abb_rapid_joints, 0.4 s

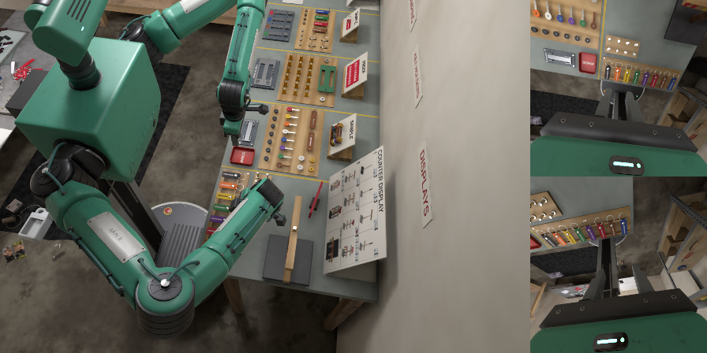R joints 102 36 -117 110 121 -80 -117, 432 -151 313, -49 -1 -87, 1 -100 0, 50. L joints 114 35 -119 134 95 -66 -87, 387 128 344, 0 0 -100, 0 -100 0, 26. Torso joints 830. Base. Camera 598 -578 1299, -8 51 -85, 99 17 1
T_ROB_R: MoveAbsJ [101.9,35.9,-116.6,109.6,120.7,-80.4,-117.1], vmax, fine, tool0;
T_ROB_R: g_MoveTo 50.4;
T_ROB_L: MoveAbsJ [114.4,35.4,-118.8,134.2,95.0,-66.4,-87.0], vmax, fine, tool0;
T_ROB_L: g_MoveTo 26.4;
Set_torso [829.6];
Set_base [0.0,0.0,0.0];

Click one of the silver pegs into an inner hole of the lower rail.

T_ROB_R: MoveAbsJ [102.4,35.7,-116.4,110.7,120.8,-80.0,-115.8], vmax, fine, tool0;
T_ROB_L: MoveAbsJ [114.8,36.3,-118.9,135.6,94.6,-66.4,-86.4], vmax, fine, tool0;
Set_base [54.4,-59.0,0.1];
